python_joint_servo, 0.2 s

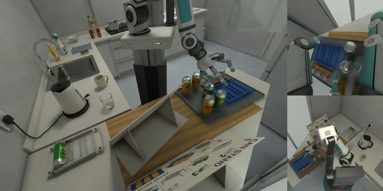R joints -56 32 130 138 28 17, 295 485 198, 8 67 -73, -8 -73 -68, 116, tips 0 -66 146, 113 -37 129, 39 53 147, -39 53 146, -112 -37 130. Torso joints 871. Camera 942 301 637, -69 -28 -67, -26 96 -13
arm.servo_j([-0.970, 0.557, 2.274, 2.411, 0.491, 0.301])
arm.gripper.move(0.116)
arm.move_thumb(0.000, -0.066, 0.146)
arm.move_index(0.113, -0.037, 0.129)
arm.move_middle(0.039, 0.053, 0.147)
arm.move_ring(-0.039, 0.053, 0.146)
arm.move_little(-0.112, -0.037, 0.130)
torso.move(0.871)

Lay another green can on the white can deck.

arm.servo_j([-0.969, 0.636, 2.251, 2.473, 0.536, 0.227])
arm.gripper.move(0.111)
arm.move_thumb(0.000, -0.063, 0.146)
arm.move_middle(0.038, 0.052, 0.147)
arm.move_ring(-0.038, 0.052, 0.146)
arm.move_little(-0.113, -0.037, 0.129)
